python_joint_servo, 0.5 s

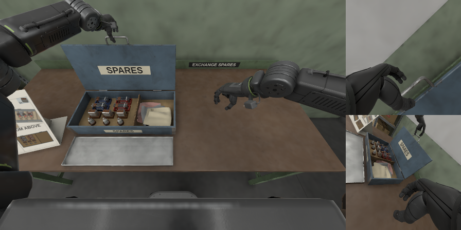R joints 94 71 -98 127 76 -51 21, 451 -193 264, 0 0 -100, 76 65 0, 31, tips 13 17 104, 20 61 106, 5 61 105, -8 34 55, -18 33 50. L joints 103 37 -104 63 67 -38 42, 763 266 379, 37 -1 -93, -93 0 -37, 45, tips 12 -10 105, 20 -68 105, 5 -69 105, -8 -33 55, -18 -33 50. Torso joints 798. Base. Head 0 55. Camera 126 0 657, 57 0 -82, 0 -100 0
right.servo_j([1.635, 1.240, -1.703, 2.224, 1.328, -0.884, 0.368])
right.gripper.move(0.031)
right.move_thumb(0.013, 0.017, 0.104)
right.move_index(0.020, 0.061, 0.106)
right.move_middle(0.005, 0.061, 0.105)
right.move_ring(-0.008, 0.034, 0.055)
right.move_little(-0.018, 0.033, 0.050)
left.servo_j([1.790, 0.648, -1.817, 1.092, 1.174, -0.655, 0.729])
left.gripper.move(0.045)
left.move_thumb(0.012, -0.010, 0.105)
left.move_index(0.020, -0.068, 0.105)
left.move_middle(0.005, -0.069, 0.105)
left.move_ring(-0.008, -0.033, 0.055)
left.move_little(-0.018, -0.033, 0.050)
torso.move(0.798)
base.move(0.000, 0.000, 0.000)
head.move(0.001, 0.961)

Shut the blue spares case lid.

right.move_middle(0.006, 0.061, 0.105)
right.move_little(-0.017, 0.033, 0.049)
left.servo_j([1.757, 0.624, -1.831, 1.049, 1.167, -0.613, 0.736])
left.move_thumb(0.013, -0.010, 0.105)
left.move_middle(0.005, -0.068, 0.105)
